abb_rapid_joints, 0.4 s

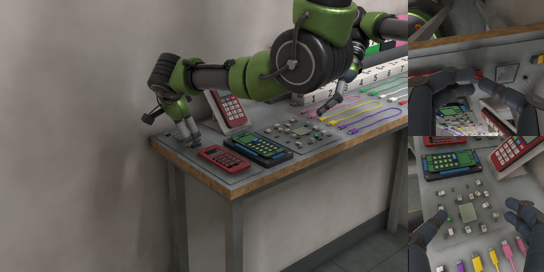R joints 8 -7 92 42 -114 -6, 413 -106 82, 31 65 -69, 95 -27 18, 85, tips 0 -51 146, 12 50 146, -12 50 146. L joints 10 3 77 44 -49 142, 535 195 20, 2 -34 -94, 97 -23 10, 3, tips 0 11 130, 12 -10 131, -12 -8 130. Torso joints 775. Base. Camera -349 811 534, 72 -54 -42, -61 -79 -3
T_ROB_R: MoveAbsJ [8.4,-6.6,91.9,41.7,-114.0,-5.8], vmax, fine, tool0;
T_ROB_R: g_MoveTo 84.6;
T_ROB_R: Set_thumb [0.0,-51.3,145.9];
T_ROB_R: Set_index [11.5,50.5,146.4];
T_ROB_R: Set_middle [-11.5,50.5,146.4];
T_ROB_L: MoveAbsJ [10.1,2.9,76.9,43.5,-48.7,142.2], vmax, fine, tool0;
T_ROB_L: g_MoveTo 3.4;
T_ROB_L: Set_thumb [0.0,11.3,129.5];
T_ROB_L: Set_index [11.5,-10.4,130.9];
T_ROB_L: Set_middle [-11.5,-8.0,129.9];
Set_torso [775.0];
Set_base [0.0,0.0,0.0];

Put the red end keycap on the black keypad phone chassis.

T_ROB_R: g_MoveTo 84.9;
T_ROB_R: Set_thumb [0.0,-51.6,145.8];
T_ROB_R: Set_index [11.5,50.5,147.1];
T_ROB_R: Set_middle [-11.5,50.5,147.1];
T_ROB_L: MoveAbsJ [9.3,5.3,76.0,53.6,-72.6,100.7], vmax, fine, tool0;
T_ROB_L: g_MoveTo 0.8;
T_ROB_L: Set_thumb [0.0,9.5,129.2];
T_ROB_L: Set_index [11.5,-8.5,129.8];
T_ROB_L: Set_middle [-11.5,-8.7,129.8];
Set_base [0.0,-0.1,0.0];
